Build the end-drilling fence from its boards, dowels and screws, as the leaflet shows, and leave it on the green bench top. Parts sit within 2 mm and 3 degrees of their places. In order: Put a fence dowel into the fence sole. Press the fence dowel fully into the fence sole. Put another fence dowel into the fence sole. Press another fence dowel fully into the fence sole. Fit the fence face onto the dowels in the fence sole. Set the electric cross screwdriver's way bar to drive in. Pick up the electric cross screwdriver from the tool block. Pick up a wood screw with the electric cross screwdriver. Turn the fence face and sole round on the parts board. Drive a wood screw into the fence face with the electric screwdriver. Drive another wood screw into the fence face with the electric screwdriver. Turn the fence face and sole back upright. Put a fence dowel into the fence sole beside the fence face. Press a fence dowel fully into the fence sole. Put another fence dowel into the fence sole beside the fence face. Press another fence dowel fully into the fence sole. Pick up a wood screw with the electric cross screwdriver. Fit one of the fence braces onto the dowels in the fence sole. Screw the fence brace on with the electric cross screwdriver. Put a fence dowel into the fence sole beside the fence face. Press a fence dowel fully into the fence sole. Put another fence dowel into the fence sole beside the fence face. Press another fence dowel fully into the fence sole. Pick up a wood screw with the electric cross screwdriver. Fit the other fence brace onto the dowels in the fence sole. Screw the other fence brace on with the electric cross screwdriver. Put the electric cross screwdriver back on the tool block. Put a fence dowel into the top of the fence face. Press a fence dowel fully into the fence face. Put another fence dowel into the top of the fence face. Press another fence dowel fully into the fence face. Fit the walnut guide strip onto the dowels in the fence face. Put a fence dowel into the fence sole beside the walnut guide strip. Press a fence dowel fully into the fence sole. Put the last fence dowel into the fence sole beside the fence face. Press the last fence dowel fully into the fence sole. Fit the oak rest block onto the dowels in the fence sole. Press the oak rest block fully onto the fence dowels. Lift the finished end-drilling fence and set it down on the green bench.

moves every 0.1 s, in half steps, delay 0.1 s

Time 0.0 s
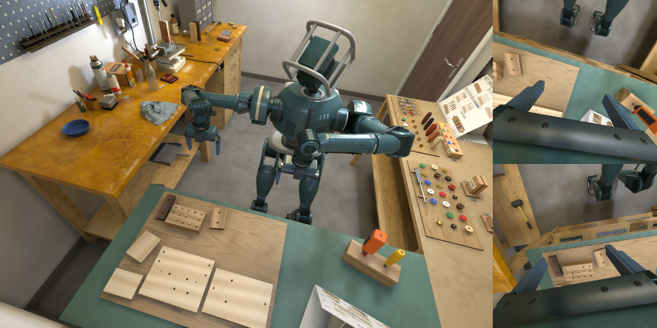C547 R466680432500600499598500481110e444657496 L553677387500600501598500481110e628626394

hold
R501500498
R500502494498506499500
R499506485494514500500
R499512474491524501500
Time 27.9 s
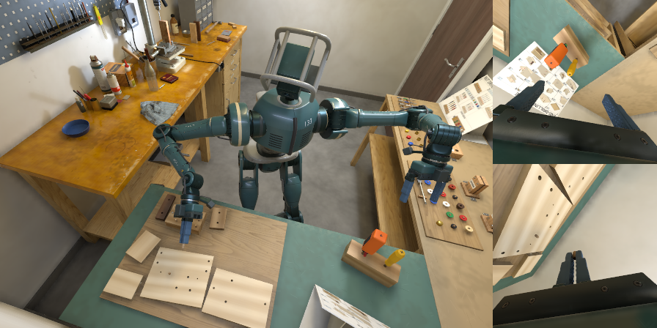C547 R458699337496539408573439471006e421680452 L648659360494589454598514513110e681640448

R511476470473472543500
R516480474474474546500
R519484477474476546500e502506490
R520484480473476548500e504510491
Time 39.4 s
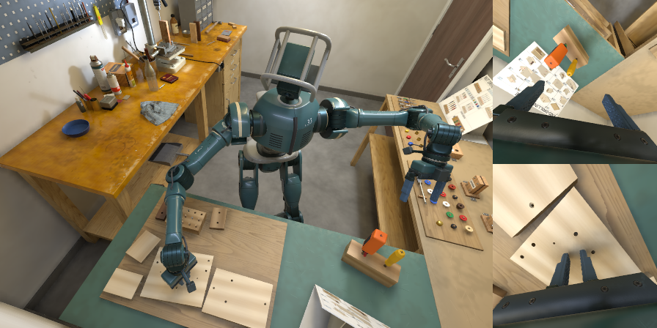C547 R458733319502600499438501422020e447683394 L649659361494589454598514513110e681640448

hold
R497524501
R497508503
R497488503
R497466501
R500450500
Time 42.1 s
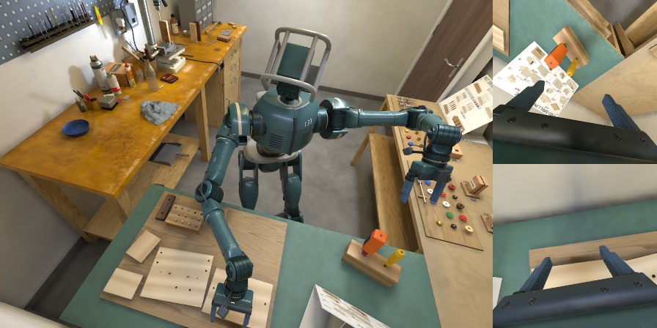C547 R500723284488587453402499522090e476685379 L649659360494589454598514513110e681640448

hold
hold
hold
hold
hold
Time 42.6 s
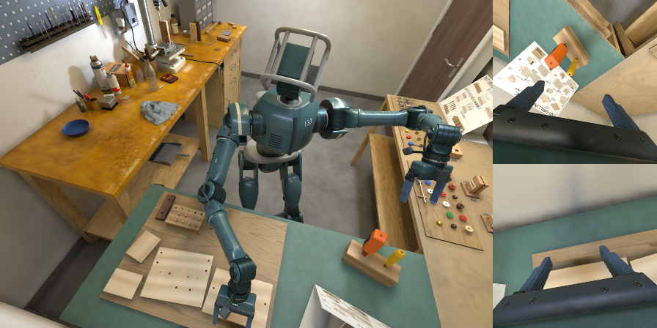C547 R501724283487586451403500525090e479685379 L648659360494589454598514513110e681640448

hold
R500508500
R500518500
R500530500
R498538499502502501500
R500540500
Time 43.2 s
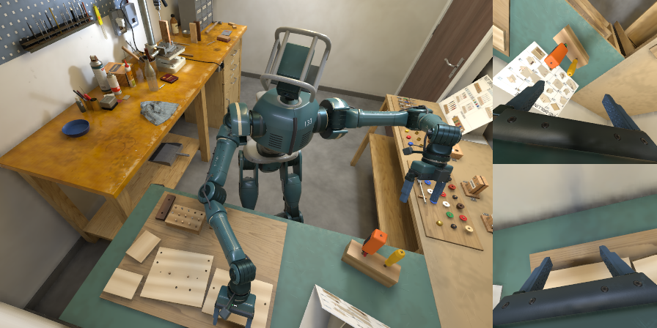C547 R501728283487586451403500525090e479686379 L648659360494589454598514513110e681640448

R502536501
R502530501
R499524502e497500501
R499516502
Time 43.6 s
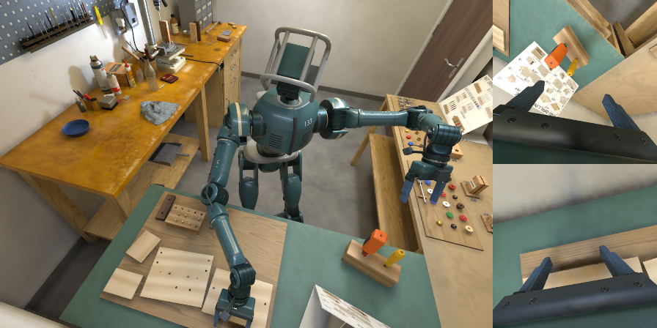C547 R501736283487587452403499526090e481688379 L648659360494589454598514513110e681640448

R497510501
R502506501
hold
hold
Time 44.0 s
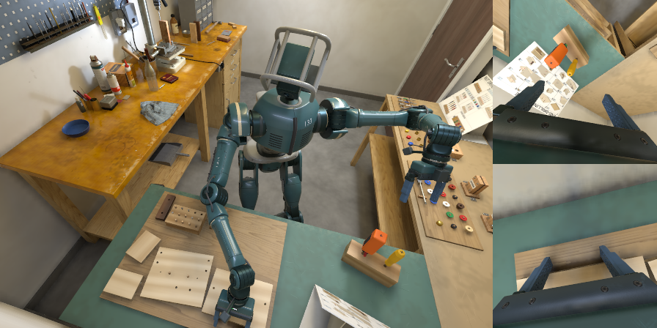C547 R501738283486587452403499526090e481688380 L648659360494589454598514513110e681640448

hold
R500500504
R503500510
R504500519
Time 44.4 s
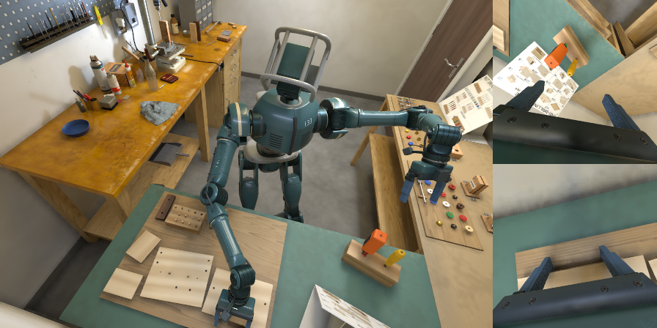C547 R501738283487587452403499526090e480689380 L648659360494589454598514513110e681640448

R507500526
R510504540501500498500
R513504550
R515504557
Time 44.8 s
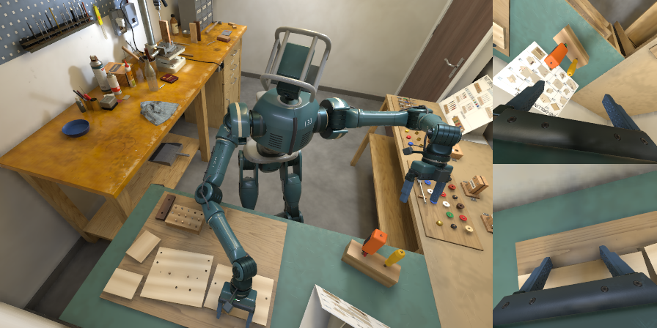C547 R503738290487587452403500526090e475691382 L648659360494589454598514513110e681640448

R516504560
R516504560
R517506562
R516506560
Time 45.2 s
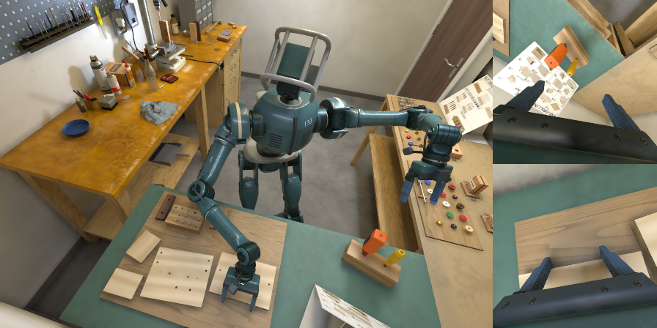C547 R506738302487586451403500526090e467695387 L648659360494589454598514513110e681640448

R515504557
R515504557
R515506555
R510502540
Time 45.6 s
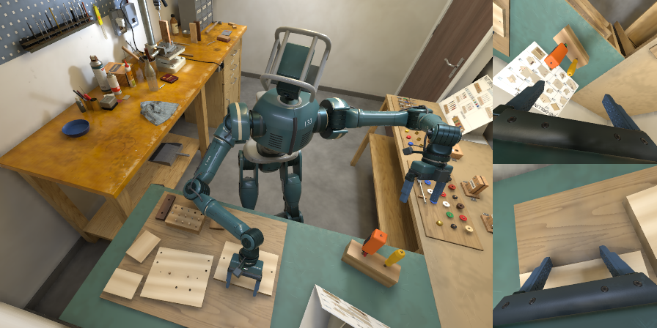C547 R509737313487586451403500526090e462697391 L648659360494589454598514513110e681640448

R506494524
R502474505
R500454496
R498452493
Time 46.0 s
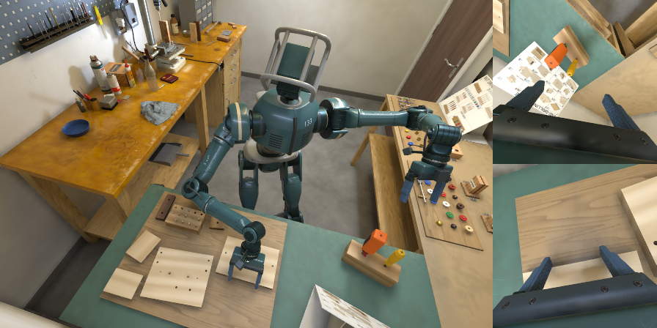C547 R510733317487587452403500526090e460697392 L648659360494589454598514513110e681640448

R498462495
R499480497
hold
hold
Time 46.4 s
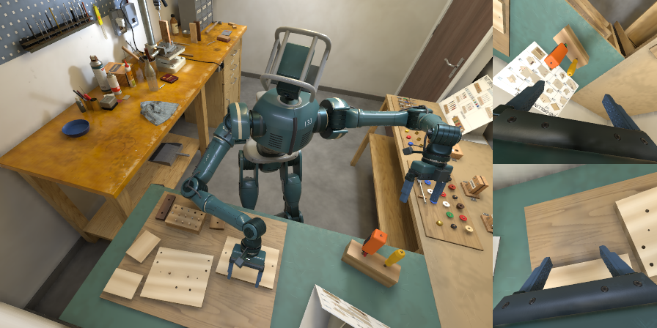C547 R510727317487587452403500526090e460694390 L648659360494589454598514513110e681640448

R500500500 B500500499
B499498491
B499495477
B498491461
B497487448
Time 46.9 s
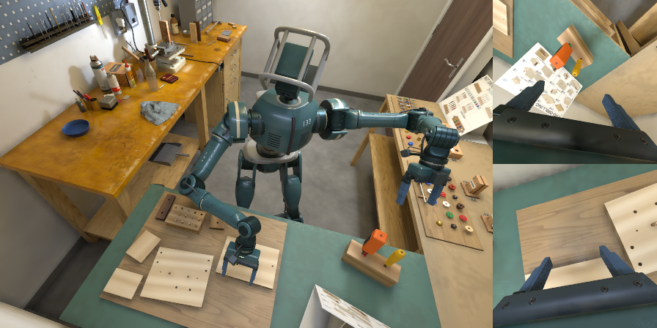C547 R502727319485587453405500530090e457694393 L642659356492589455599514509110e679640444

B496485438
B495484432
B495484430
B495484433
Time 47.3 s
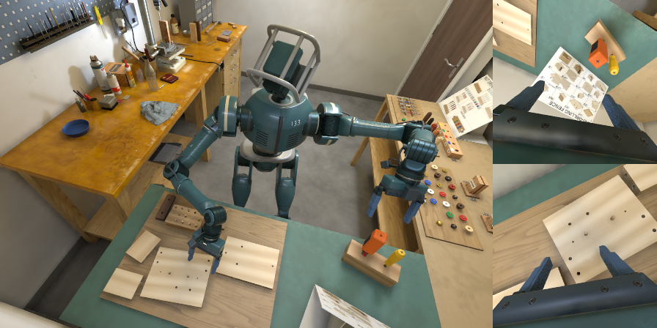C547 R467727332476587456412500548090e438694412 L612659342483589457599514490110e666640423

B496485439
B497488450
B498492463
B499496480
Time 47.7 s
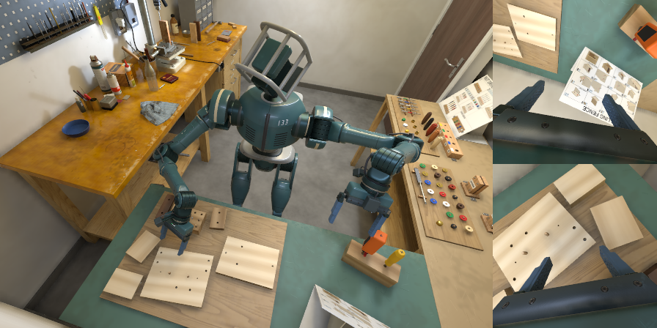C547 R438727349469587461421500562090e423694435 L582659334477589461596514474110e649640403

hold
hold
hold
hold
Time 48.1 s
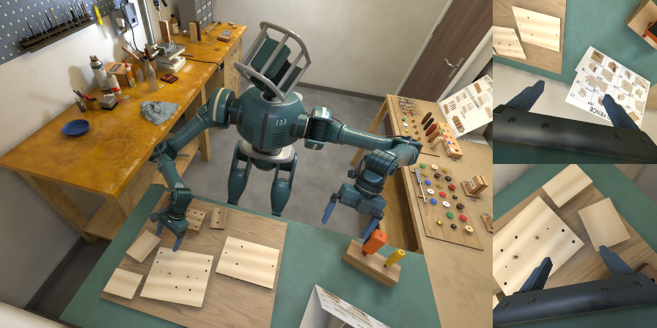C547 R435727351468587462423500564090e420694439 L579659334475589461595514472110e645640400

hold
R516492504500496500460 L497506501502490505460
R536484507501492498460 L493514502505480510460
R564480511503484497460 L486524503507466515460
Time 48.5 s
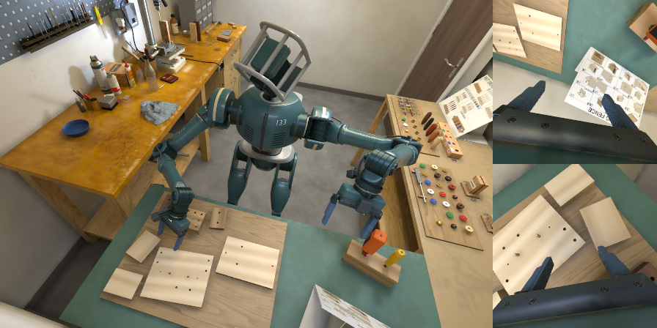C547 R437726352469587461422500562080e420694439 L579660334475589461596517476102e646640400

R589482514505478498460 L483532504508454518460
R604488518506476496460 L481536506511448521460
R606494519506476496460 L481536504510446523460
R606502519506474496460 L479538505510444525460
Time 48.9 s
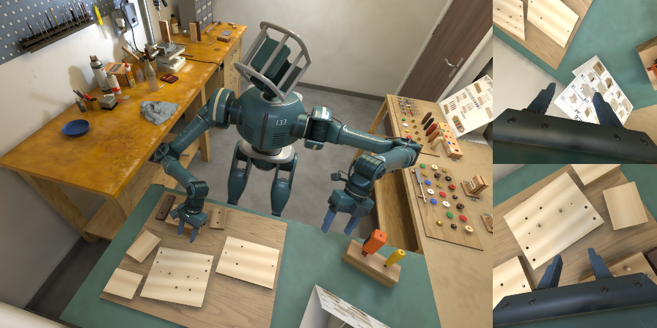C547 R456723355477589460413500549044e424695435 L575666335476588459595530511066e646642400

R607508521504474495460e524496471 L479538505510444525460
R604518520504476495500e523496472 L481538506510446525460e497502497
R595524519504478495500 L479540505510446525460e494500493
R572526514503482497500 L479540505510446523465e495502492
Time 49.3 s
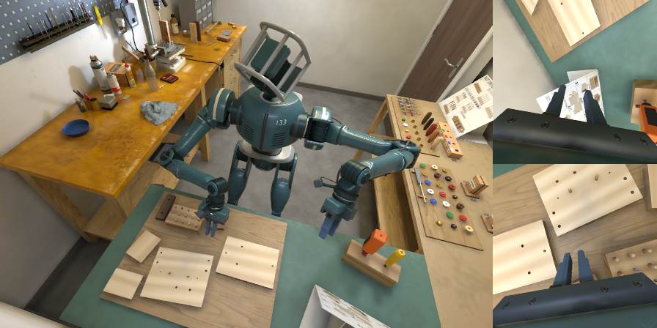C547 R479725359487591459405501532008e430695429 L571675336478587456575544549030e645643399

R543524510503488499500 L481542506512446524500
R519514505 L481542506512446526500
L481546506510446525500
L481546506510446523500
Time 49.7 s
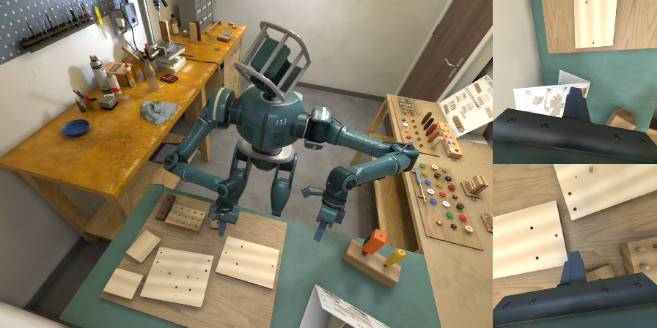C547 R487729361491591460403501525000e434698427 L566684337480587456541549577000e644644397

R500500500 L479546505510446523500
L478548507510446525500
L480550507510444525500e485510484
L481552506510444525500e483508483
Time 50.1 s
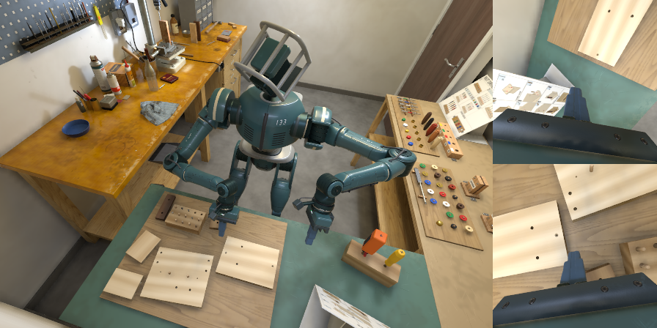C547 R487729361491591460403501525000e434698427 L562694339483588455498545589000e641647393

L481552506510446523500
L481554506512446524500
L481554506512446526500
L480556507510446525500
